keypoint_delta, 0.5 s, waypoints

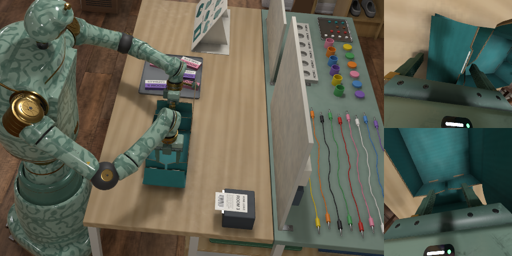R -5 1390 1172, 1 100 0, 100 -1 -7, 63. L 9 1431 1454, -1 94 -34, -7 -34 -94, 110. Base. Camera 1476, 4 72 69, 100 -6 0

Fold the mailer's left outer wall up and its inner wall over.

R501507500494500500503502499 L503500497499499497499502505 B500500500
